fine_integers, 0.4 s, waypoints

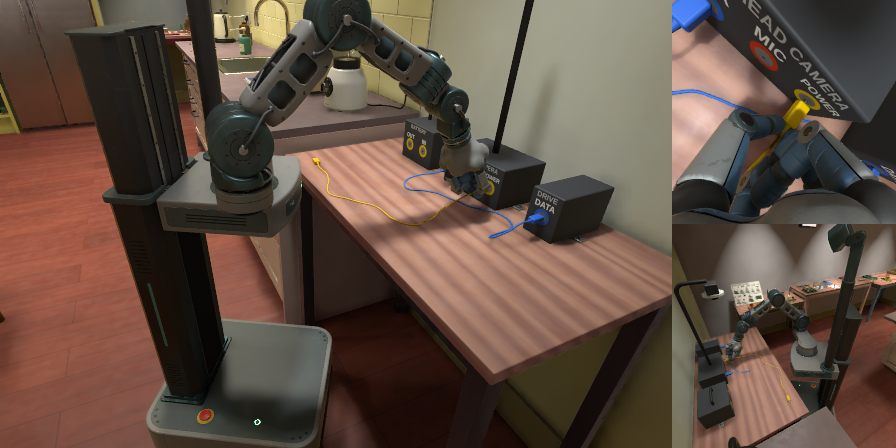R 609 93 53, 43 25 -87, 51 -86 0, 2, tips 0 -11 157, -23 0 94, 0 10 157, 16 0 122. Base. Camera 360 -829 482, -9 86 -51, 99 11 1
60924,9347,5310,-28075,-7635,-7483,221,0,-1143,15749,-2279,0,9418,0,979,15728,1611,0,12183,0,0,0

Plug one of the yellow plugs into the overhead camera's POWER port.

62024,9982,5542,-28054,-7633,-7540,206,0,-1243,15749,-2325,0,9857,0,879,15728,2364,0,10840,-9,0,-4
